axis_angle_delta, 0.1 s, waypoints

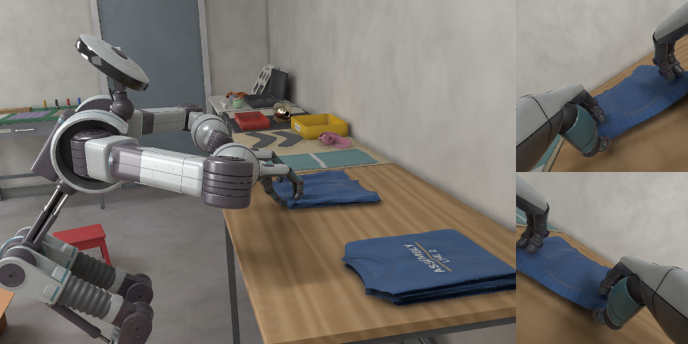R 694 -101 36, 40 1 -91, 91 0 40, 29, tips 21 33 153, 30 83 154, 6 83 154. L 690 105 37, 40 -1 -92, -92 0 -40, 28, tips 21 -34 153, 30 -82 154, 6 -83 154. Base. Camera 292 -1666 608, 18 94 -28, 98 -20 -5

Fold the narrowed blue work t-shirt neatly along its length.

right position: 0.1 -0.1 2.1; rotation: -0.92 0.39 -0.06 0.4; thumb: 0.0 -0.1 0.0; index: 0.0 0.1 0.0; middle: 0.0 0.0 0.0
left position: 0.0 0.1 2.0; rotation: 0.36 0.93 -0.07 0.2; thumb: 0.0 0.0 0.0; index: 0.0 -0.1 0.0; middle: 0.0 -0.1 0.0
base: 0.1 0.0 0.0
